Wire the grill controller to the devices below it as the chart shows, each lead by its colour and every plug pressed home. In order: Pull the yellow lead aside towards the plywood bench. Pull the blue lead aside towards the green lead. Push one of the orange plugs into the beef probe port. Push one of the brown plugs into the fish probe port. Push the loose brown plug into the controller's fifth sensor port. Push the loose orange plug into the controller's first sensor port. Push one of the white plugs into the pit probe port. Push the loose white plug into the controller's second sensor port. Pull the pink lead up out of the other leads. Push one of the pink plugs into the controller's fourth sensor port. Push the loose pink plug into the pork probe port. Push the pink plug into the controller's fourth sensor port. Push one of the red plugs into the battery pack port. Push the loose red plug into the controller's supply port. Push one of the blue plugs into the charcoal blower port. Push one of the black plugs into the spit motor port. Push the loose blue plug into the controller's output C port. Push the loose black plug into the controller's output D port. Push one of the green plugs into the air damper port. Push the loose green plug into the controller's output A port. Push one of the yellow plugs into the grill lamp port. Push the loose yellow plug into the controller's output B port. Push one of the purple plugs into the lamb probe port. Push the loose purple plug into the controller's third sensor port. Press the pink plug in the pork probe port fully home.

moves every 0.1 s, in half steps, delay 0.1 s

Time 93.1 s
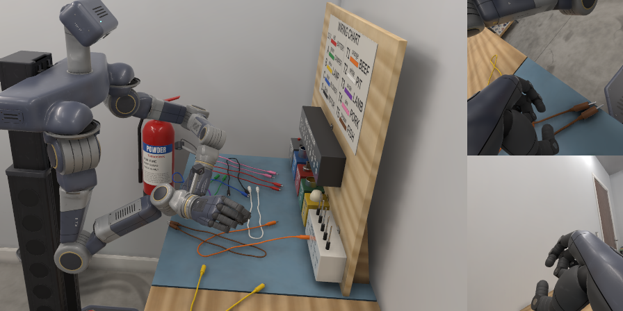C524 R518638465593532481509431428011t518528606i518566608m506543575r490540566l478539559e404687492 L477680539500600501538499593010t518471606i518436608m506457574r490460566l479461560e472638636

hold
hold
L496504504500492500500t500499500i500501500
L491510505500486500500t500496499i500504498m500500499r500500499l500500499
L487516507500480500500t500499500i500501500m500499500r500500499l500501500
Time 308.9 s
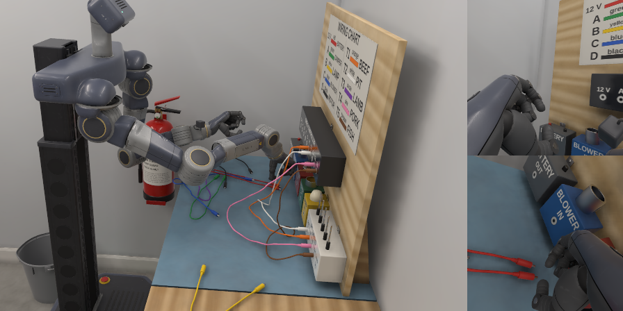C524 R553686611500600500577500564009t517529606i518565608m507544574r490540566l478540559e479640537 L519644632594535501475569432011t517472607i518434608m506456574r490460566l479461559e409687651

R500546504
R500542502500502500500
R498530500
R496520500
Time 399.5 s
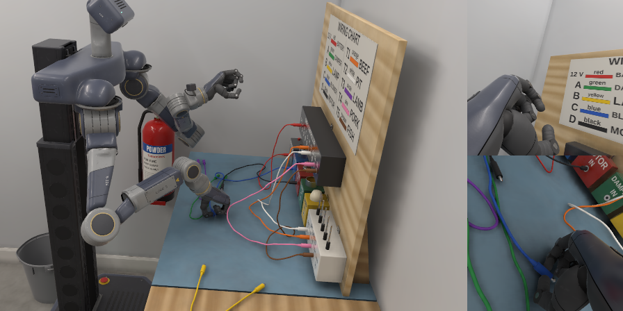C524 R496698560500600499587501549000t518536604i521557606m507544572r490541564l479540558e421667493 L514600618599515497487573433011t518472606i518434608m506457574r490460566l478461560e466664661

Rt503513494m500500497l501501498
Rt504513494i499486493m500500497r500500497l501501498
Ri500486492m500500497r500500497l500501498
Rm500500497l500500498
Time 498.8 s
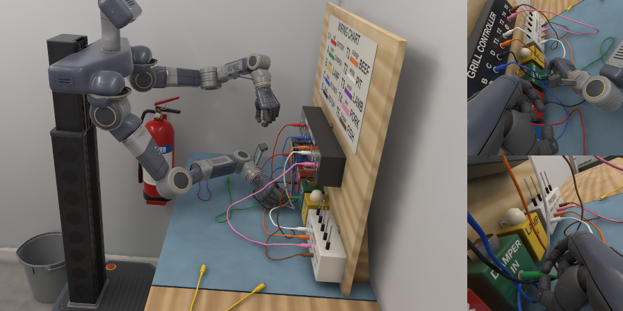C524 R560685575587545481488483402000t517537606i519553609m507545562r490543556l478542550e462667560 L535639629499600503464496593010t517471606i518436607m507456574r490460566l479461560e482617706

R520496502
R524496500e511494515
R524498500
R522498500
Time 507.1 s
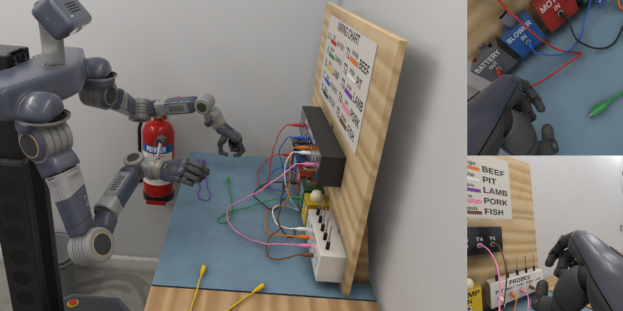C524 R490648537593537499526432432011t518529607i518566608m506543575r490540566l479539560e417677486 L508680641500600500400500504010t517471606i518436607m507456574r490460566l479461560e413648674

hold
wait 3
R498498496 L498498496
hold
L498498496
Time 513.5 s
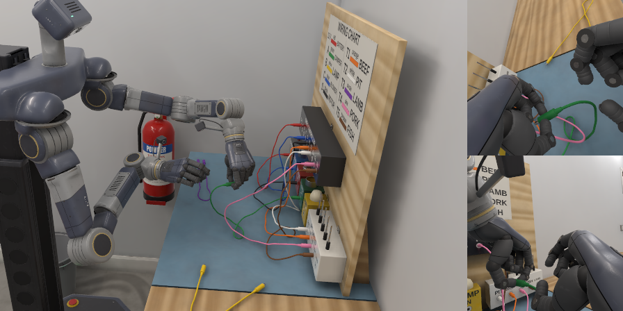C524 R490648537593537499526432432011t518529607i518566608m506543575r490540566l479539560e417677486 L509656539499600503465497593000t518464605i519444607m507455563r490457556l478458550e463627625

hold
hold
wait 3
L496500502t502486494i503515490
hold
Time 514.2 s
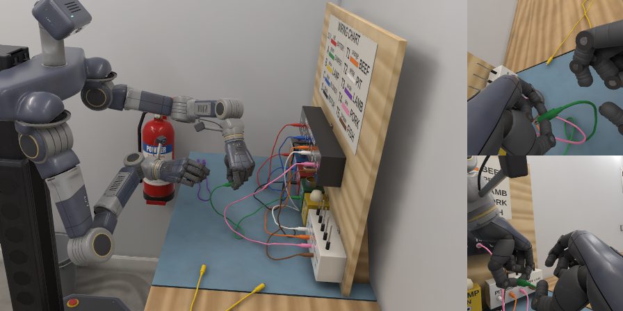C524 R490648536593537499526432432011t518529607i518566608m506543575r490540566l479539560e417677486 L509656539499600503464497593000t518464605i519444607m507455563r490457556l478458550e463627625

hold
hold
B501503500
B504511500
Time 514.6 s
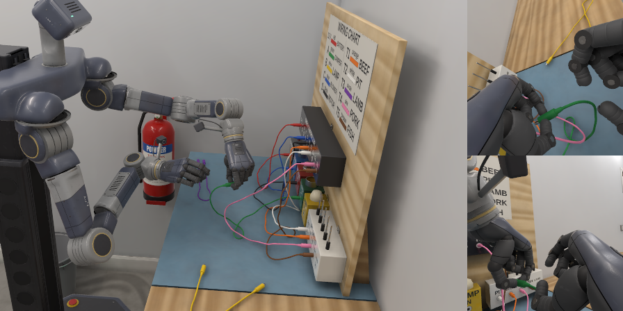C524 R490648537593537499526432432011t518529607i518566608m506543575r490540566l479539560e417677486 L509657539499600503464497593000t518464605i519443607m507455563r490457556l478458550e463627625

B508523500
B513535501
L503500512 B516545501
B519552501
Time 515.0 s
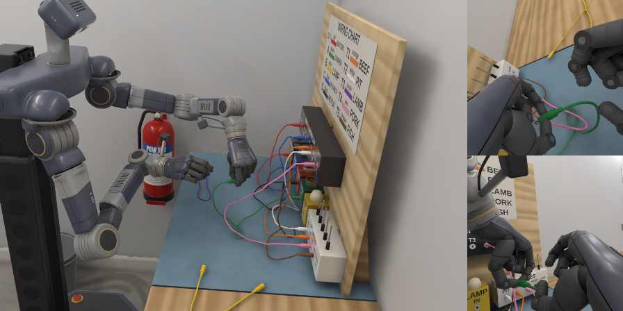C524 R493648545593536499526432431011t518529607i518566608m506543575r490540566l479539560e420677495 L512656547500600503464497593000t518464606i519443607m507455563r490457556l478458550e466627634

B520556500
B521558501
B521558501
B520556501
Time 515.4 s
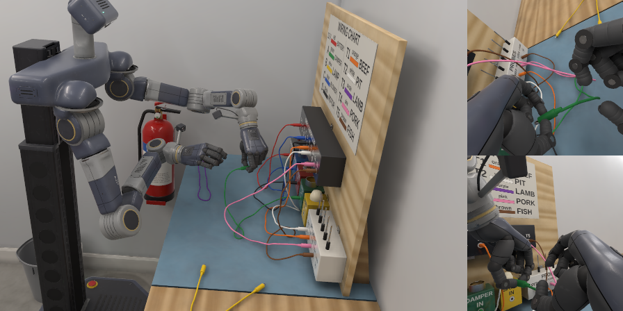C524 R504648570593537499526432432011t518529607i518566608m506543575r490540566l479539560e430677519 L522657572499600503464497593000t518464606i519443607m507455563r490457556l478458550e476627658

B518550500
B515542501
B512532501
B508521500
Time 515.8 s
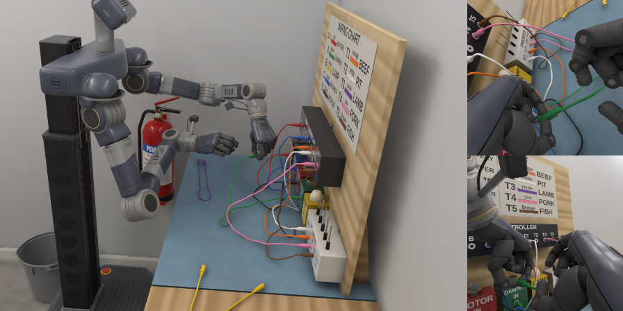C524 R513648593593537499526431432011t518529607i518566608m506543575r490540566l479539560e439677541 L531657595499600502464497593000t518464606i519443607m507455563r490457556l478458550e484627681

B503509500
hold
hold
hold
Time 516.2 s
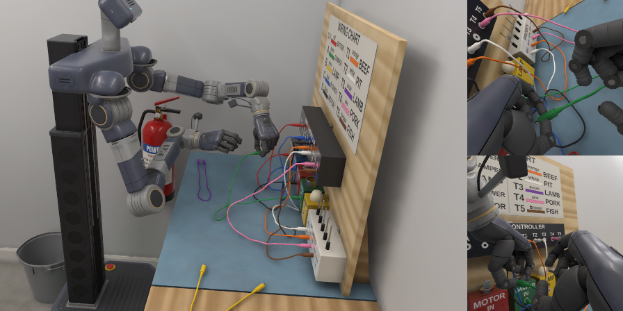C524 R515648598593537499526432432011t518529607i518566608m506543575r490540566l479539560e441677546 L533657600499600503464497593000t518464606i519443607m507455563r490457556l478458550e486627686

hold
hold
hold
hold
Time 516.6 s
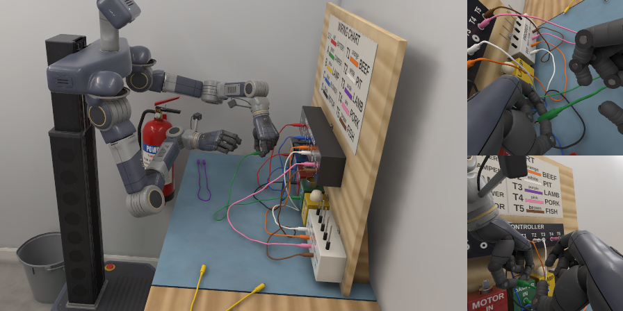C524 R515648598593537499526432432011t518529607i518566608m506543575r490540566l479539560e441677546 L533657600499600503464497593000t518464606i519443607m507455563r490457556l478458550e486627686

hold
R508506499502498496500
R520512500507496493500
R528518501509496489500
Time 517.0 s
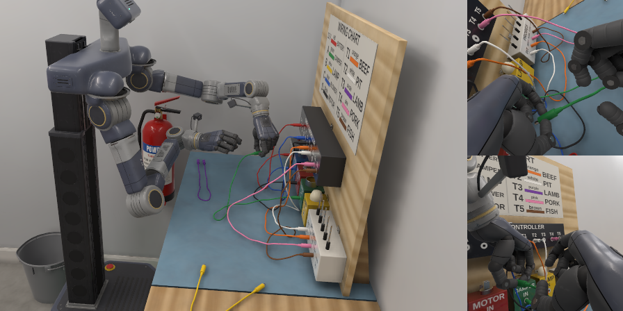C524 R515648597593536500526432431011t518529607i518566608m506543575r490540566l479539560e441677546 L533657600499600503464497593000t518464606i519443607m507455563r490457556l478458550e486627686

R534522499511494487500
R538520500511494489500e507492489
R536518497507496491500e513492493
R526514496e510494497
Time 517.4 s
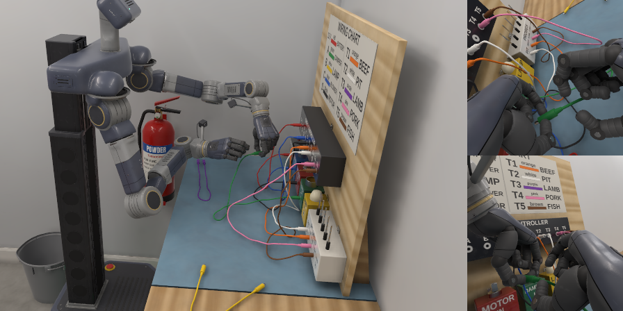C524 R523653598596527506523435427011t518529607i518566608m506543575r490540566l479539560e441677544 L533657600499600503464497593000t518464606i519443607m507455563r490457556l478458550e486627686

R516510496
R508504499
hold
R498500500
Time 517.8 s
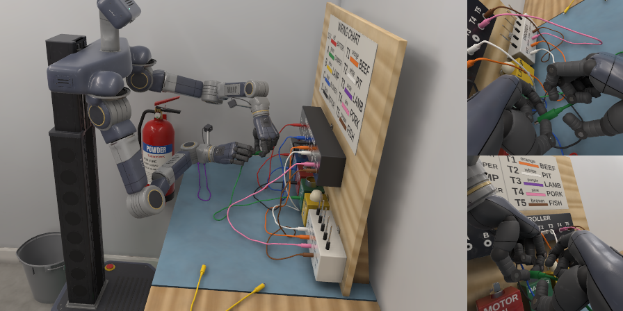C524 R528655597597525507522436427011t518529607i518566608m506543574r490540566l479539560e442676543 L533657600499600503464497593000t518464606i519443607m507455563r490457556l478458550e486627686

Rt500504500i500496500
Rt500505500i500495500
Ri500495500
Ri501495500
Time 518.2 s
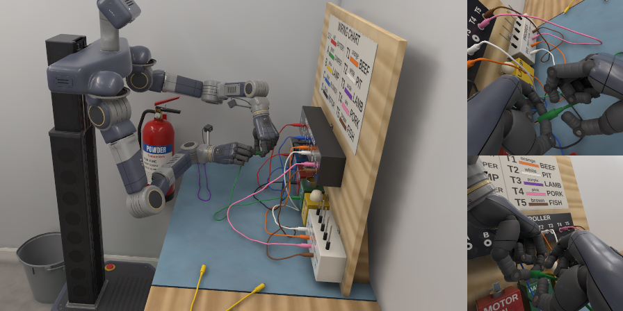C524 R528655597597525507522436427005t518532607i518562608m506543574r490540566l479539560e442676543 L533657600499600503464497593000t518464606i519444607m507455563r490457556l478458550e486627686

Rt500501500i501495500
Rt500501500i501495500
Rt500502500i500495500
Rt500503500i500495500
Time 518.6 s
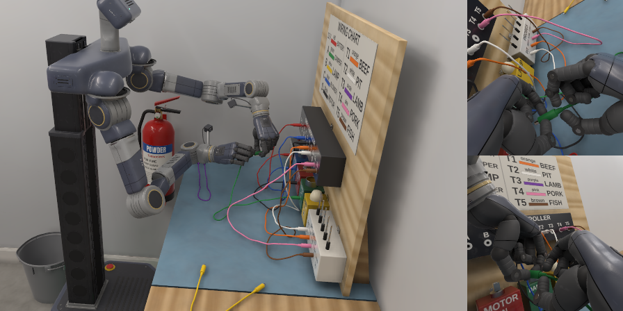C524 R528655597597525507522436427000t518534607i519556608m506543574r490540566l479539560e442676543 L533657600499600503464497593000t518464606i519444607m507455563r490457556l478458550e486627686

Rt500503500i500495500
Rt500499499i500499499
Rt501506496i502493495m500500499r500500498l500500499 Lt503486493i503515489
Rt502514492i503487491m500500497r500500497l501500497
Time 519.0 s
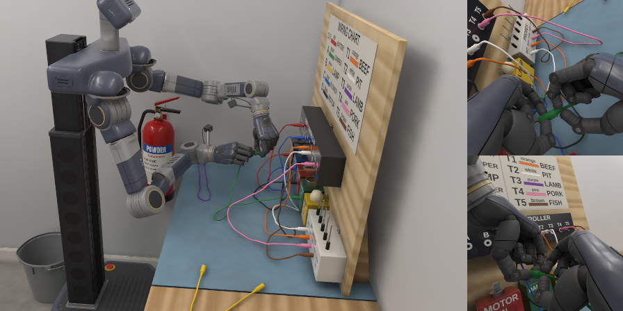C524 R528655597597525507522436427000t518535606i519553608m506543574r490540566l478539559e442676543 L533657600499600503464497593000t518464606i519444607m507455563r490457556l478458550e486627686

Rt502519489i503483488r500500497 Lt502490495i502512492
Rm500500497r500500497l501501497 Lt500496499i500504498
Rt502516490i503484489m500500497r500500497 Lt499501500i499499500
Rt501512493i502488492m500500497r500500497l500500498 Lt499502500i499498500
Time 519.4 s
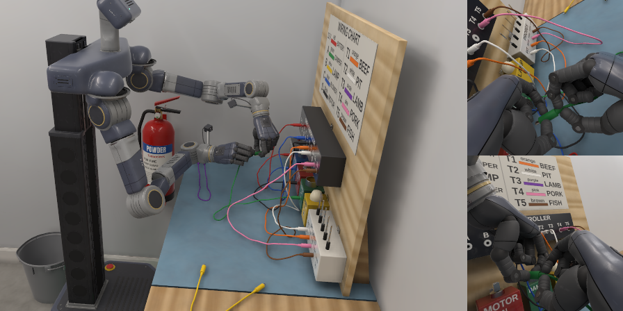C524 R528655597597525507522436427000t517536606i519553608m506544571r490540562l479540556e442676543 L533657600499600503464497593001t518465607i519443608m507455563r490457556l478458550e486627686

Rt501509496i502491495m500500497r500500497l500500498 Lt500503500i500497499
Rm500500497l500500498 Lt500504500i499496499
Rm500500497r500501497l500501498 Lt500505499i499495500m500501505r500502504l500502504
Rm500500497l500501498 Lt500502500i499496501m500501506l500501503
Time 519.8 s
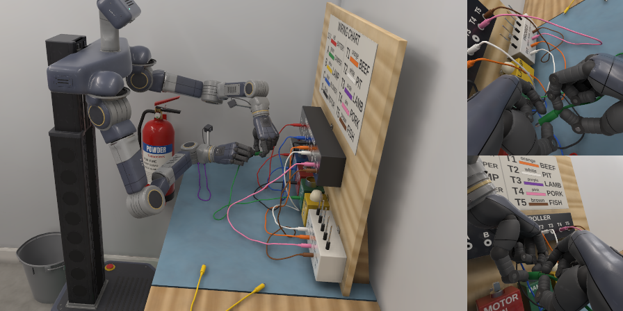C524 R528655597597525507522436427000t517536607i519553609m506544568r490540559l479540553e442676543 L533657600499600503464497593007t517469607i518439607m507455563r490457556l478458551e486627686

L498496502m500500506r500502507l501502505
Ri502491494m500500497r500501499l500501499 L498480504m499500506r500500504l501501502
R498496502 L499460510m499500505r500500504l500500502
R501488510500502500500 L500444522r500500502l500500502
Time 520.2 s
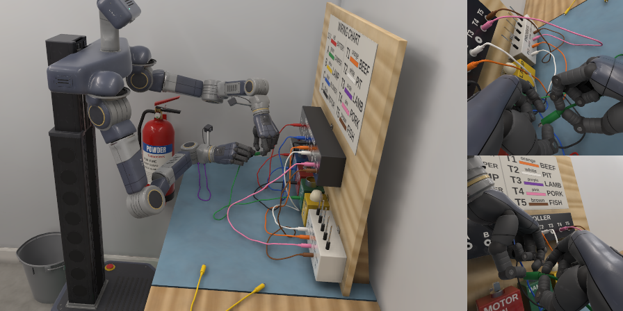C524 R528655597597525507522436427000t517536607i519553609m506544564r490542557l478541551e442676543 L533652601499600503464497593009t517470607i518436608m506456572r490459563l478460556e487625686

R506478521500506500500m500501499r499501499 L499434536m500500502r500500502
R515464536498512500500 L499428550r500500502l500500502
R526452549498516500500e580468566 L500428562e495462532
R539442558498524500500 L500430568r500501501l501500501e492462537
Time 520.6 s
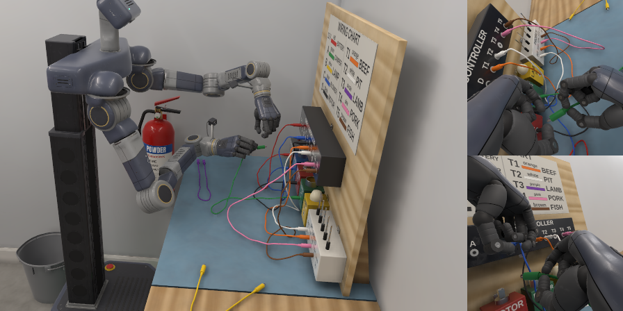C524 R531649602597525501517435426000t517536607i519553609m506545563r490542556l478542551e448674549 L533639609500600503464497593009t517470607i518436608m506456574r490459565l478460558e487620690

R551436561496530500500t501511494i502490493r500501499e578448614 L499432570
R561446552496534500500t502512493i503488492e551450623 L499436572l501500501
R567464538496534500500t502514492i503486491e540444612 L499440572l500501501
R566480522496530500500t502516490i503485489e536440592 L500446568
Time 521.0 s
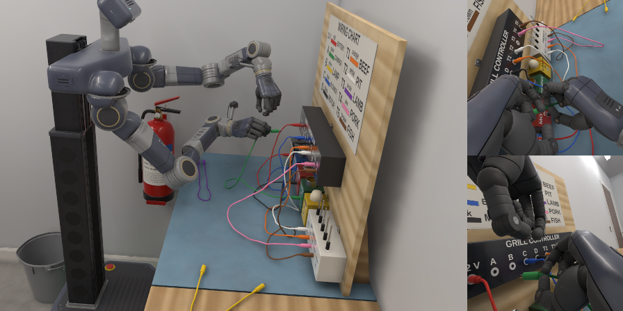C524 R544638613594525477500433425000t517536607i519553609m506545563r490543556l478542551e465664572 L534625625500600503464497593009t517470607i518436608m506456574r490460566l479460559e485612698

R561490510498524500500t503518489i504483488e528442571 L500452562
R550496499498514500500t503520488i504482486 L499460550
R539498496 L498470538
R521498494t503518489i504483487 L496482518
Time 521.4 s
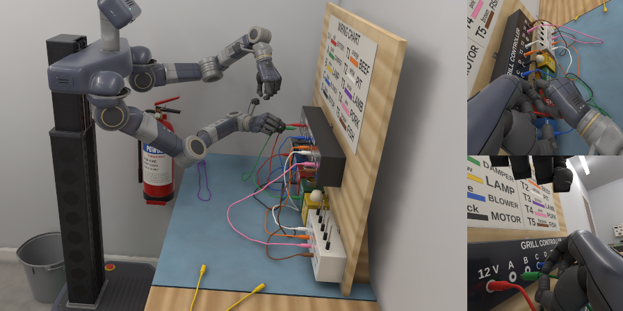C524 R556636615589524462488432428000t517537607i519553609m506545563r490543556l478542551e471652588 L535615638499600502464497593009t517470607i518436608m506456574r490460566l479461560e482607704

R504498496t502514492i503487491m500501499l500501499
Rt501510494i502490493
L498500498
hold
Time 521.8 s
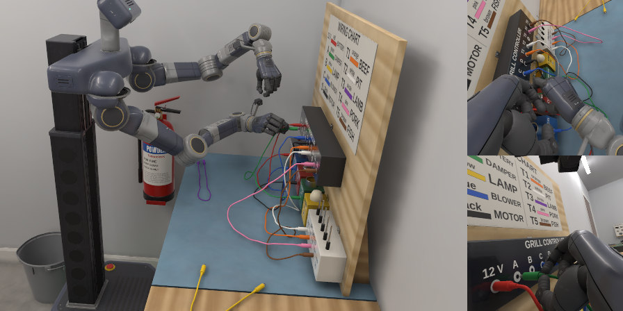C524 R558636615590524463488432428000t517536607i519553609m506546562r490543555l478543550e472650589 L534614640499600503464497593009t517470607i518436608m506456574r490460566l479461560e481606705

Rm500499501
hold
L498500496
hold
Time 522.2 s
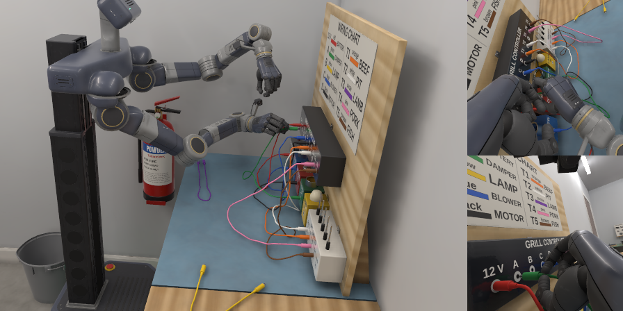C524 R558636615590524463489432428000t517536607i519553609m506545563r490543555l478543550e472651589 L535614640499600503464497593009t517470607i518436608m506456574r490460566l479461560e481606705

hold
hold
hold
hold
R498498496
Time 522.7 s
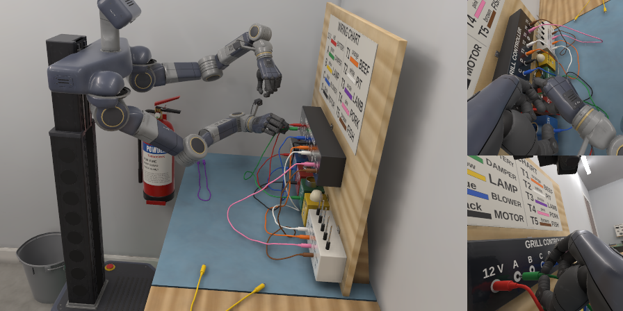C524 R558636615590524463489432428000t517536607i519553609m506545563r490543555l478543550e472651589 L535614640499600503464497593009t517470607i518436608m506456574r490460566l479461560e481606705

R503498494
R507500493
R509498493
R507498495
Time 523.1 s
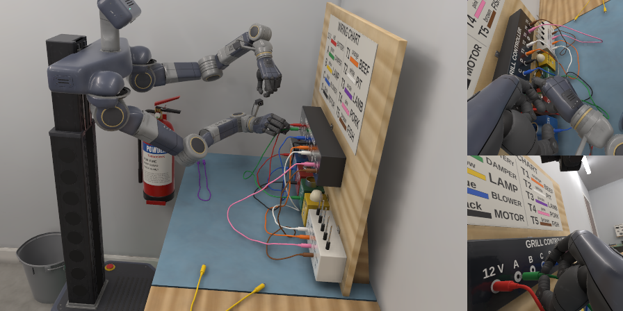C524 R559636614590524463488432428000t517536607i519553609m506545563r490543555l478543550e472650589 L535614640499600503464497593009t517470607i518436608m506456574r490460566l479461560e481606705

R502498496
R502498498
R504496498
R504496500t502512493i502488492l501499501
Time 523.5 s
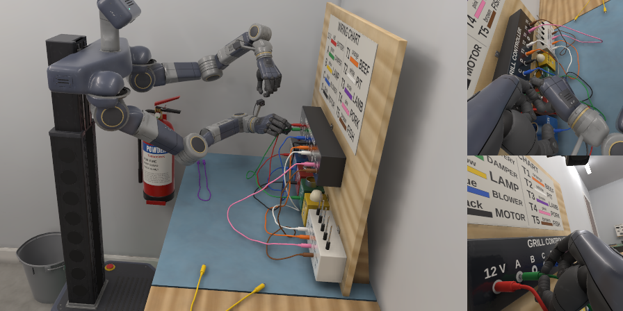C524 R560636614590524463488432428000t517536607i519553609m506545563r490543555l478543550e472650589 L535614640499600503464497593009t517470607i518436608m506456574r490460566l479461560e481606705

R506496499t502514492i503487491
Rt502516491i503485489
Rt503517490i504483488
R504500496t503519489i504482487
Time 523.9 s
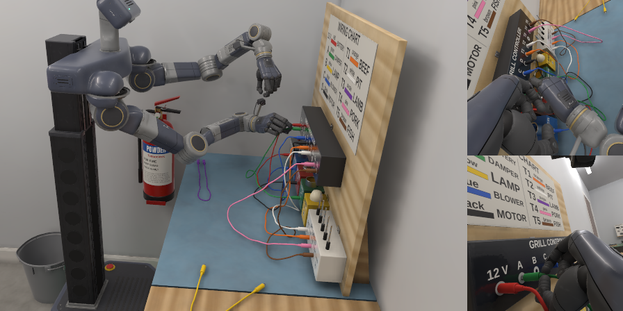C524 R561635614590524463488432428000t517536606i519553609m506545563r490543556l478542551e472649590 L535614640499600503464497593009t517470607i518436608m506456574r490460566l479461560e481606705

Rt503520488i504481486
hold
hold
R508500497
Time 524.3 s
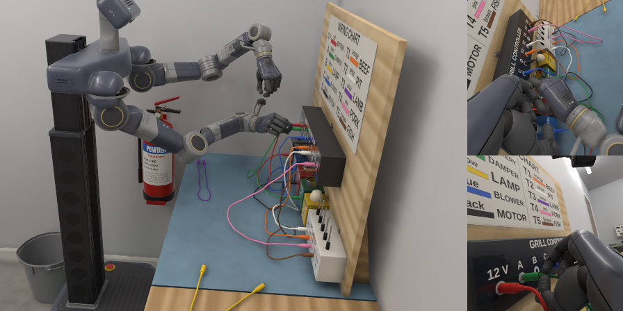C524 R561635614590524463488432428000t517537607i519553609m506545563r490543556l478542551e472649590 L535614640499600503464497593009t517470607i518436608m506456574r490460566l479461560e482606705

R514500497
R518500498
R522502496
R525502494
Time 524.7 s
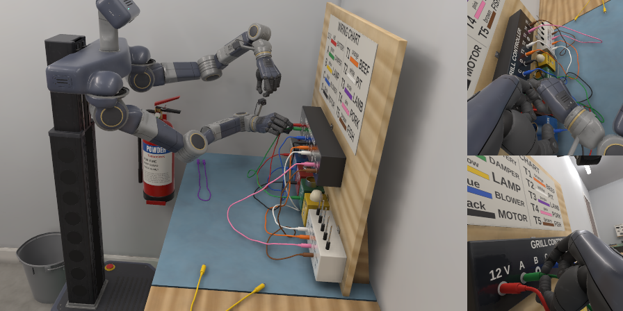C524 R562635614590524463488432428000t516537606i519553609m506545563r490543556l478542551e472648591 L534614640499600503464497593009t517470607i518436608m506456574r490460566l479461560e482606705

R522502496
hold
hold
hold
